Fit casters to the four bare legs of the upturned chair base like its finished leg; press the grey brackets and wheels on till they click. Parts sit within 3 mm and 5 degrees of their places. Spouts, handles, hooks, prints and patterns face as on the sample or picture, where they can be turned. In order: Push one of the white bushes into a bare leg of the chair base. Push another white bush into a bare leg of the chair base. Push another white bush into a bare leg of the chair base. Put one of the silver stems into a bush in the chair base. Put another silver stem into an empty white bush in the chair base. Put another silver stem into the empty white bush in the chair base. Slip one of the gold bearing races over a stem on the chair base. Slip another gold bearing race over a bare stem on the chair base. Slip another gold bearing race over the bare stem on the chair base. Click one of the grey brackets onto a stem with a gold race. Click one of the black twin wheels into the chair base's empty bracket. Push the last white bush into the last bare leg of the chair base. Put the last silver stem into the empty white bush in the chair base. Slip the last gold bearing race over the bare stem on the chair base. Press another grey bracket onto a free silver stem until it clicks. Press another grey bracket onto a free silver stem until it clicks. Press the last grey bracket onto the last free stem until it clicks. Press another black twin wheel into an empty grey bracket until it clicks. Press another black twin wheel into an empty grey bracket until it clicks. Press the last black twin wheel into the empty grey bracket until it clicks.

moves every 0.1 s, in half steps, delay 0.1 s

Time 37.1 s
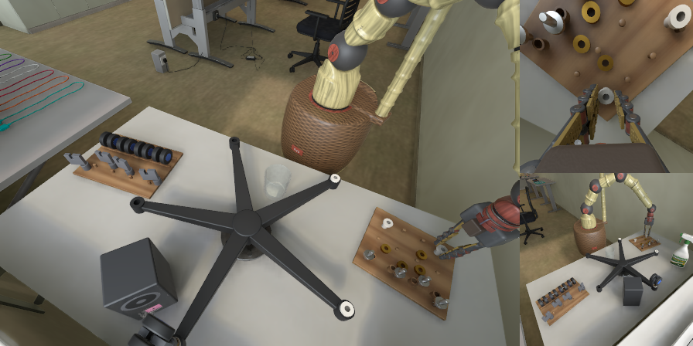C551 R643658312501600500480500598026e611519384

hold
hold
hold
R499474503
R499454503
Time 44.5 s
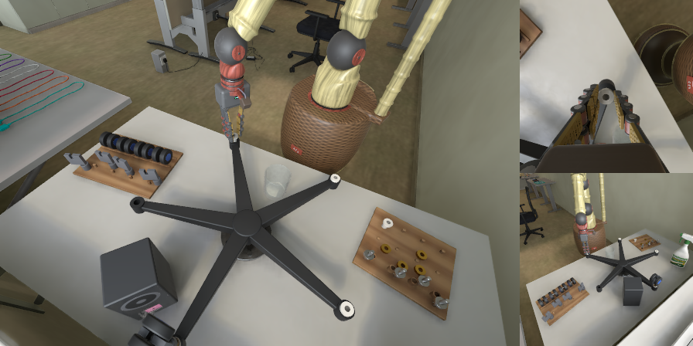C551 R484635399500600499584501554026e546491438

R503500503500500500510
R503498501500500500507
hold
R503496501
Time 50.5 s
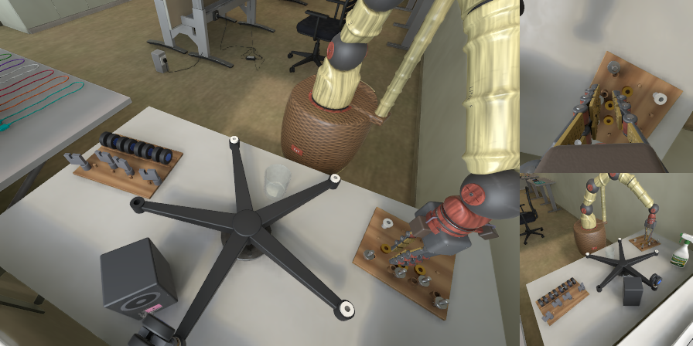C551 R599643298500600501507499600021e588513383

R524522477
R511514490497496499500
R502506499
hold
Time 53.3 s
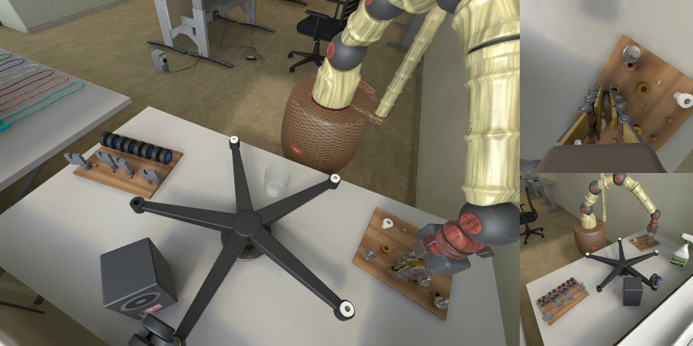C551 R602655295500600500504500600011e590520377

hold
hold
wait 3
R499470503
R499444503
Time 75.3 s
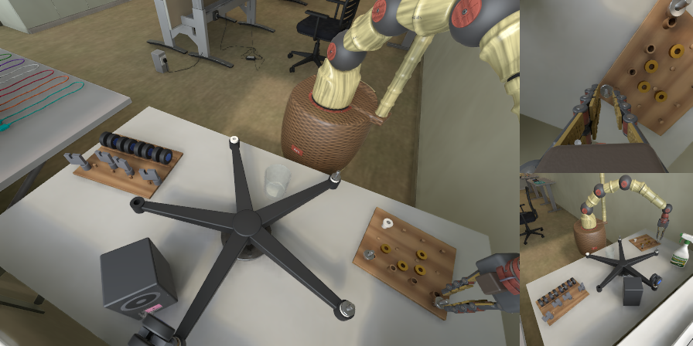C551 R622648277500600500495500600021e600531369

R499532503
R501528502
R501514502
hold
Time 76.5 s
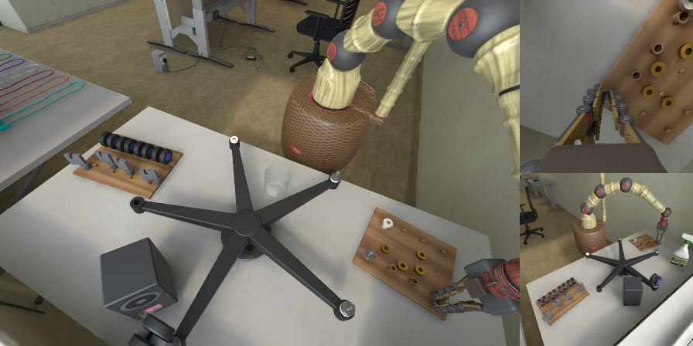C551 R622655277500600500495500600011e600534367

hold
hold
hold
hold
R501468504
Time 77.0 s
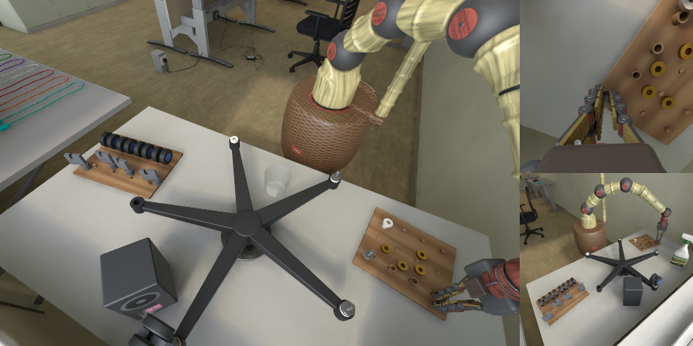C551 R622655277500600500495500600010e600534367

R499444504
R494442508
R483466518
R466476530
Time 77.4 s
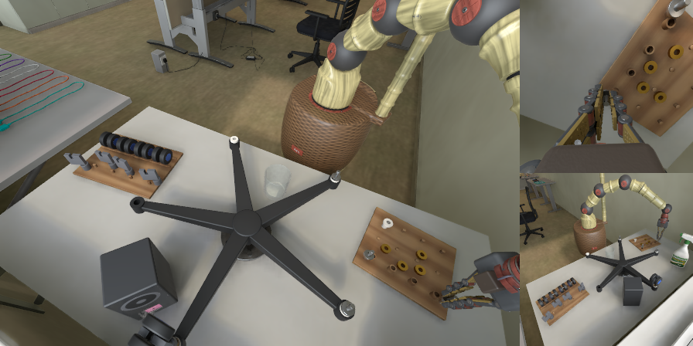C551 R621646278500600500495500600010e599528370

R448466545
R427460567
R413456580
R408456584
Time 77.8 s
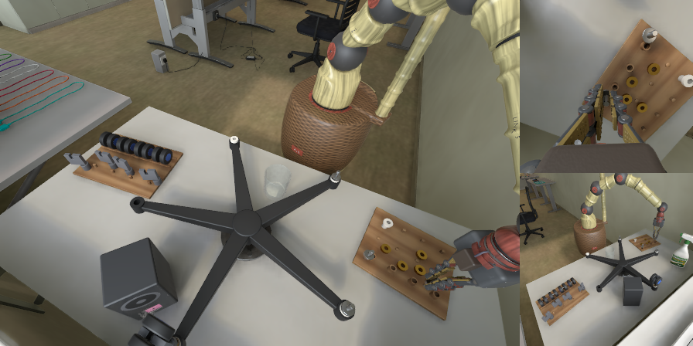C551 R607640290501600499495501600010e592516380

R405458583
R403460583
R404460585
R405464587
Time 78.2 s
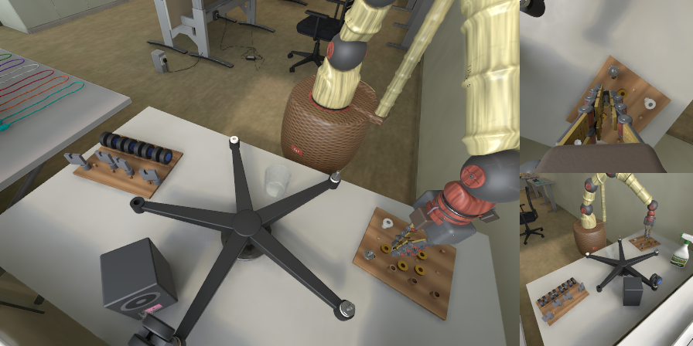C551 R588632306501600499495501600010e582503394

R403468588
R401474588
R400478586
R400480586
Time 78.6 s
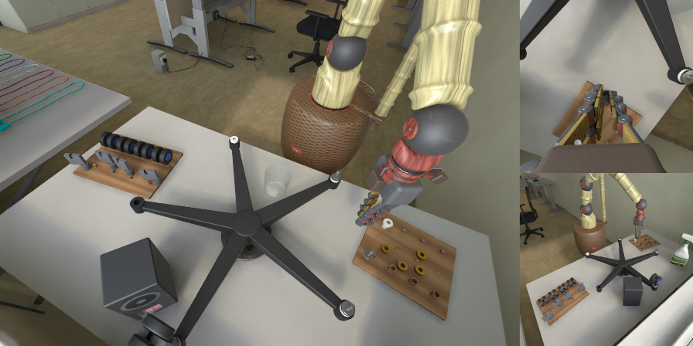C551 R568627323501600499495501600010e574495408

R400482586
R401482588
R401482588
R400482586
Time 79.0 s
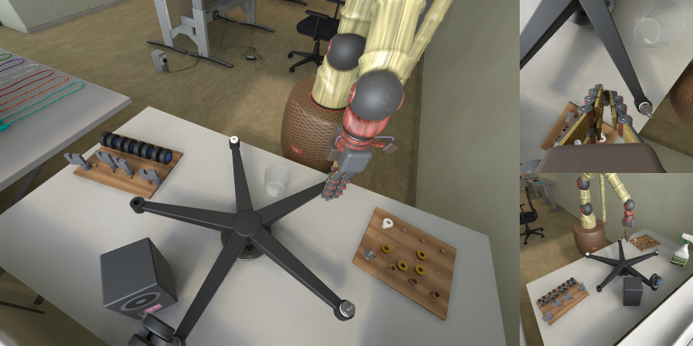C551 R546624343501600499495501600010e569490421

R398484587
R398486587
R399486589
R399488589
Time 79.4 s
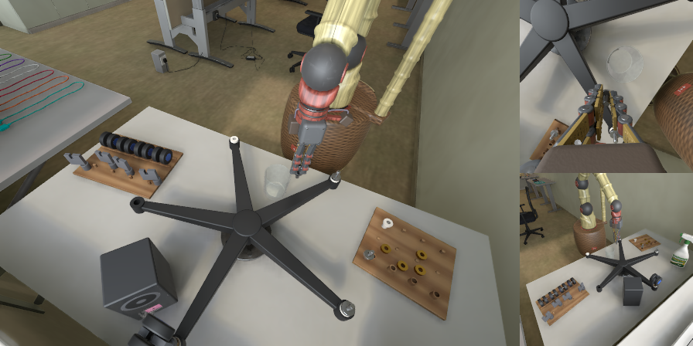C551 R528622358501600499495501600010e565487432

R399492589
R398494587
R399498589
R399500589
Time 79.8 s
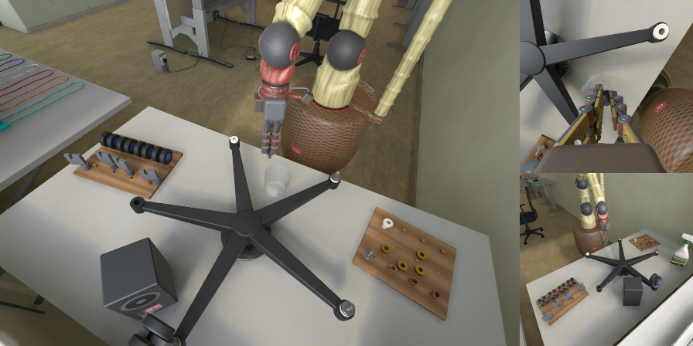C551 R508621376501600499495501600010e561487438

R401500588
R403502583
R410506577
R428512562
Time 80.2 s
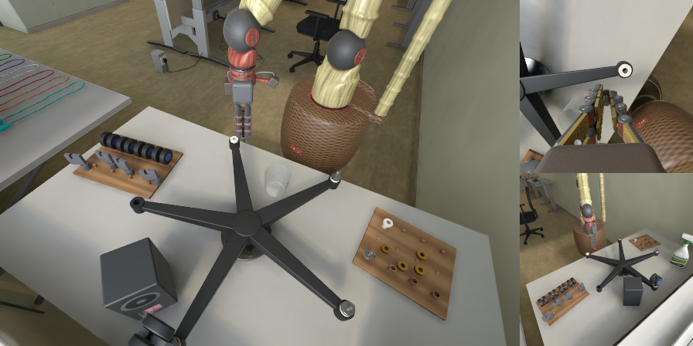C551 R489622392501600499495501600010e554487441

R446516548
R472516529
R487512513
R497506503
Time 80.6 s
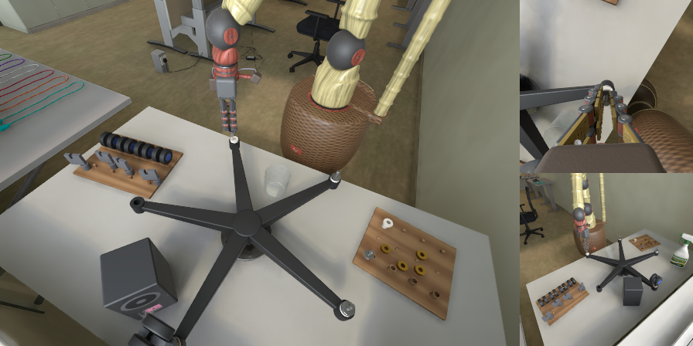C551 R481626399500600500495500600010e549489441

hold
hold
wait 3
R500498500
hold
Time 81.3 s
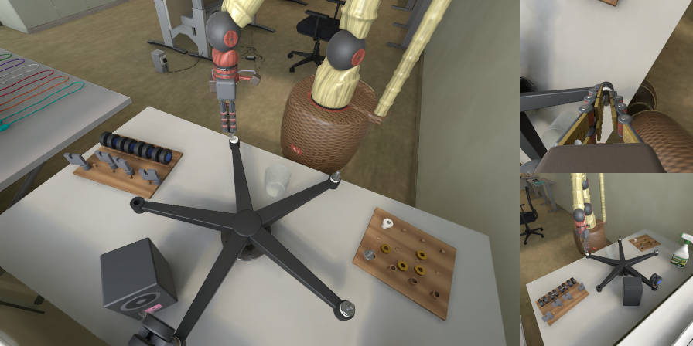C551 R481626399500600500495500600010e549489440

R502498499
hold
hold
hold
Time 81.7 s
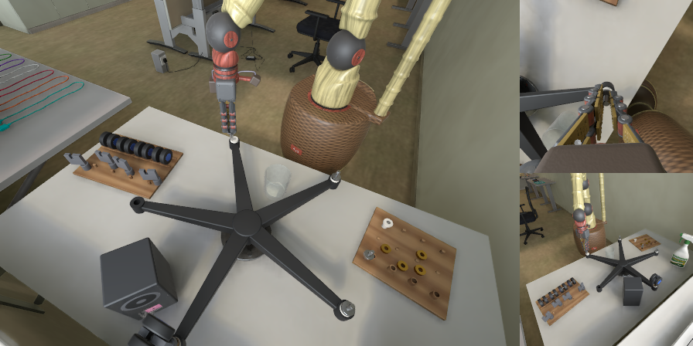C551 R481627398500600500495500600010e549489440

R506498504
R512502504
R512504504
R509504501
R504504501
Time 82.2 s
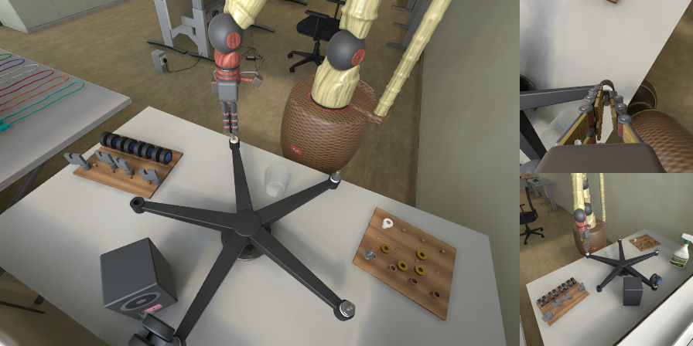C551 R483628399500600500495500600010e549489440

R503504501
R501506504
R501508504
R503512503
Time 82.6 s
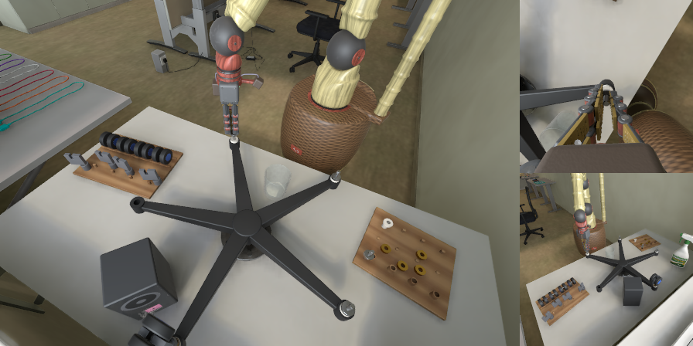C551 R483629399500600500495500600010e549490440

R503520503
hold
hold
hold
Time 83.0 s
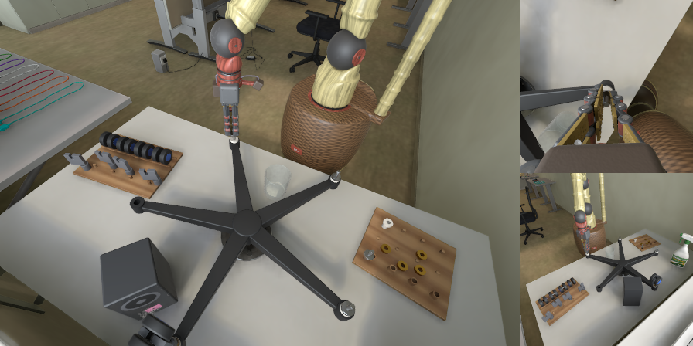C551 R483630399500600500495500600011e548490439

R503518503
R506526504
R506532504
R506536504
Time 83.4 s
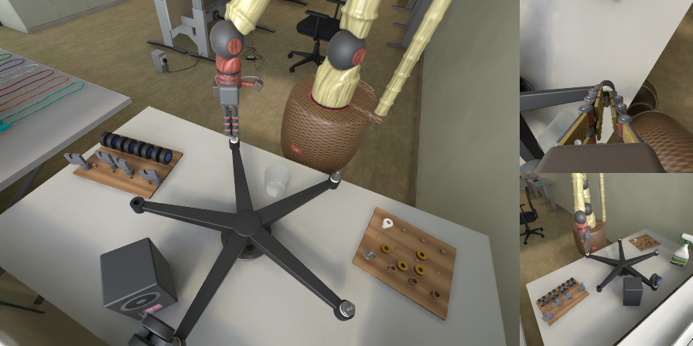C551 R483632399500600500495500600010e547491439

R506536506
R506534506
R508532506
R509530508
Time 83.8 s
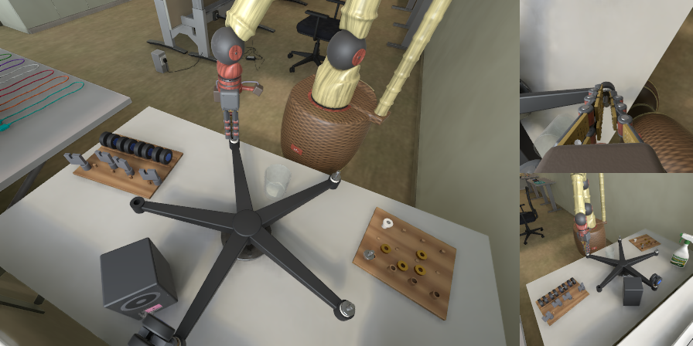C551 R483635399499600500495500600010e545492438

Re477504487
hold
hold
hold
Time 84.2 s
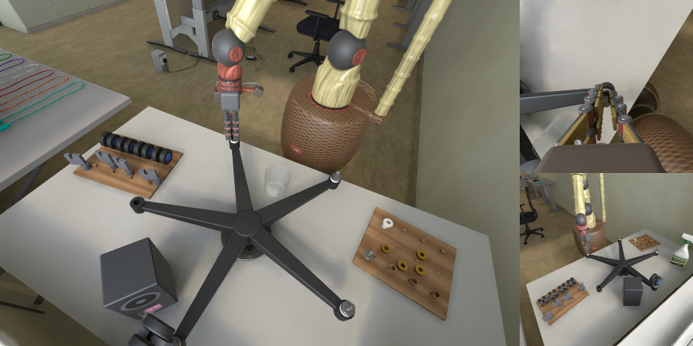C551 R483635399499600500495500600010e545491437

R506512504501500497510
R503500503501500497508
R503498501
hold
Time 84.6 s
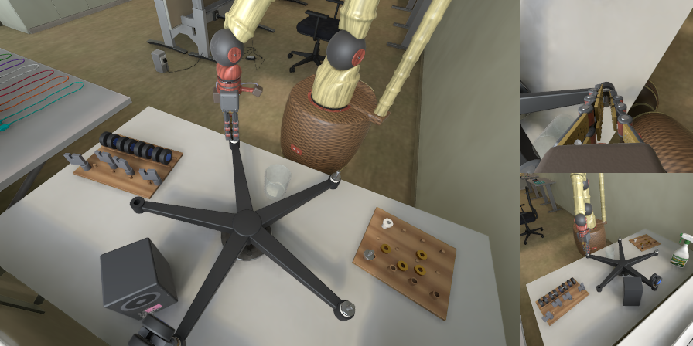C551 R483635399501600500495500600013e545491437

hold
hold
hold
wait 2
R501484504500500500519
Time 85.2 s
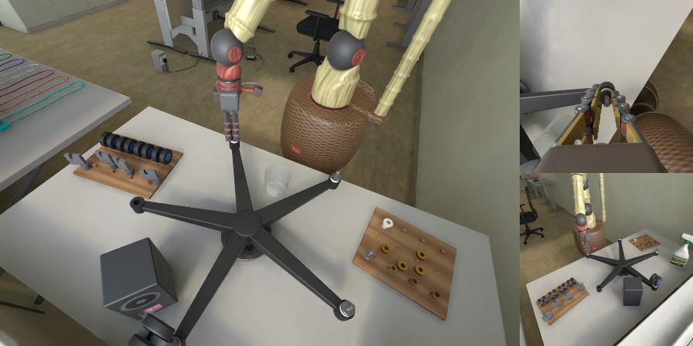C551 R483635398500600500495500600018e545491438

R501468504
R501450502
R503448501
R507460496
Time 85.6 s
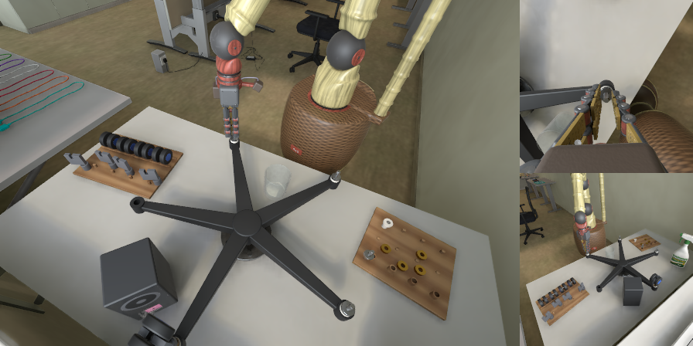C551 R483629399500600500495500600019e549488440

R515478489500498500500
R537490477500494500500
R557492462500492500500
R579494446500488500500
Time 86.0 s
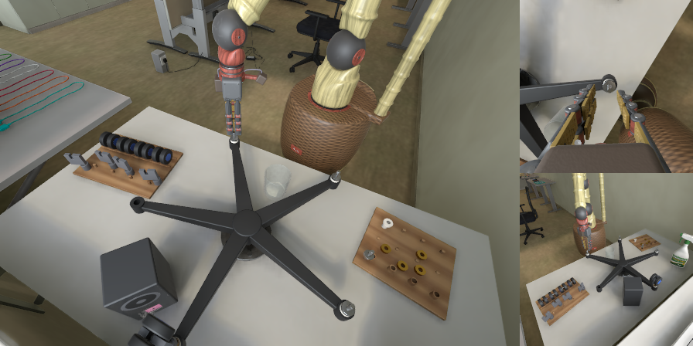C551 R488625395500600500493500600037e554487441

R596498434500486500500
R607504428499486498500
R608506426497486499500
R606508426497484499500
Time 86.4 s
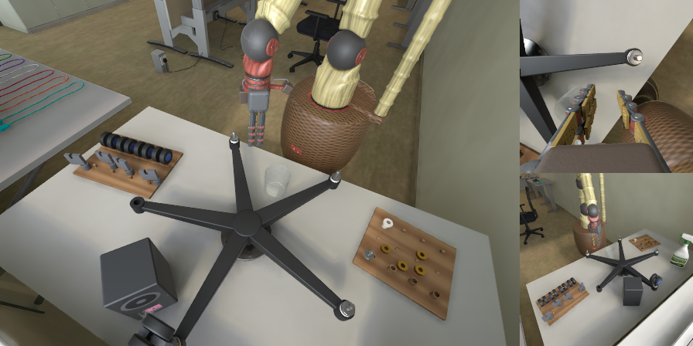C551 R507625381499600501484499599037e561486438

R606510426497484499500
R605510424499484496500
R608512426499484496500
R608514426497484497500
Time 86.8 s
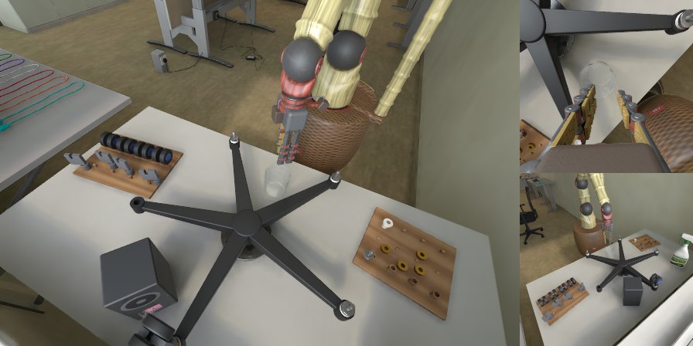C551 R529627366499600501473499596037e566487432

R606516426497484499500
R606516426497486499500
R605516424499486496500
R606516426499484496500
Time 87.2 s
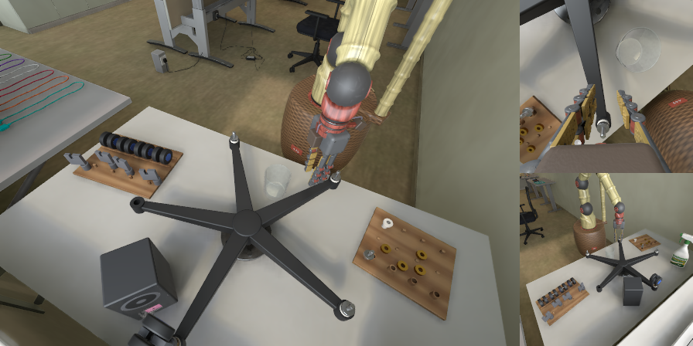C551 R551631350499600501463499593037e570490422

R606516426497484497500
R608518426497484499500
R606520426497484499500
R606524426499484498500
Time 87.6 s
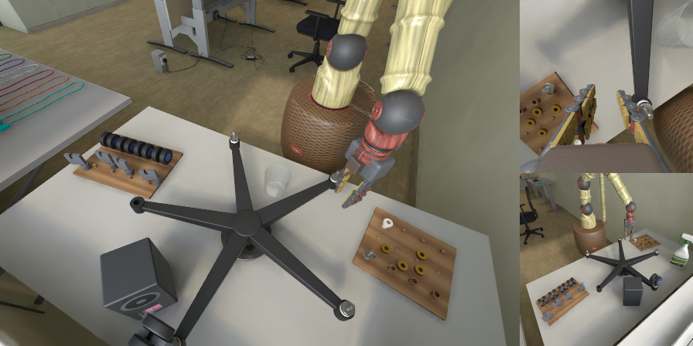C551 R572635335499600501453499588037e578495409

R604526427499486496500
R603532425497486497500
R602534426497486497500
R602538428497484499500
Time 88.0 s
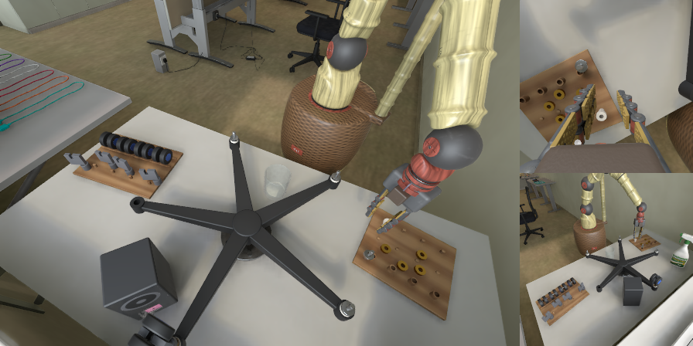C551 R593641320499600501444499583037e587503396

R600538428497484499500
R598540433497486499500
R588540436497488497500
R570540451497490497500
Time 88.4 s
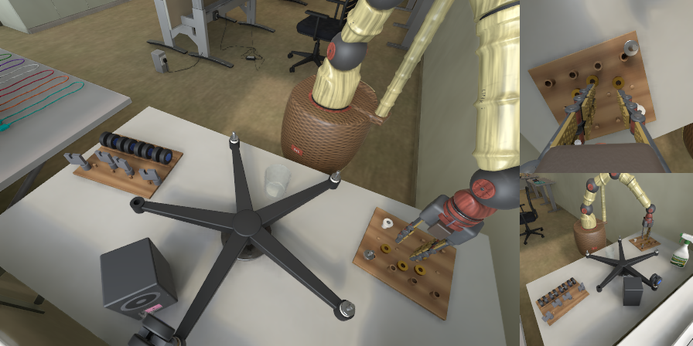C551 R614649305499600501436499577037e597515383

R551536464497492499500
R529526480
R514516491
R502506499
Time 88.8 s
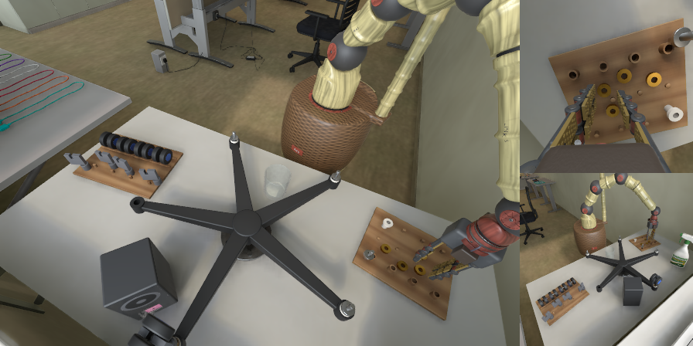C551 R623657298499600500432499574037e601522378

hold
R499498503499500498500
hold
hold
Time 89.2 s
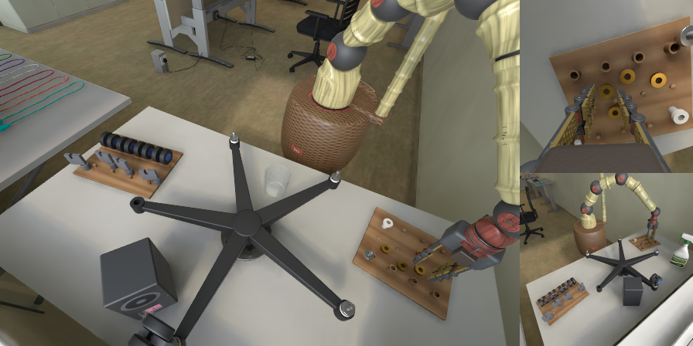C551 R623658298500600500432500574037e601522378

R499500503
R499504503
R499514503
R501518502
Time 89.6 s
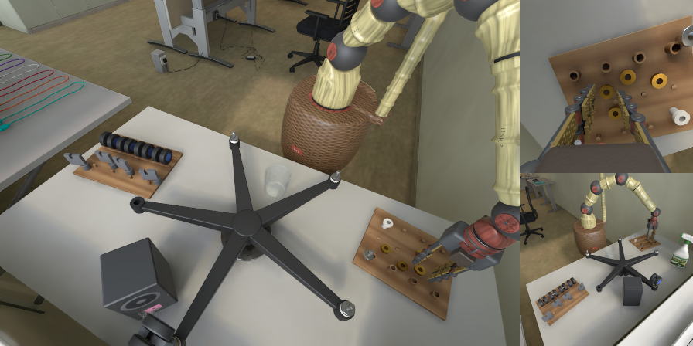C551 R623659298500600500432500574037e601523377

R501518504
R501510504
hold
hold
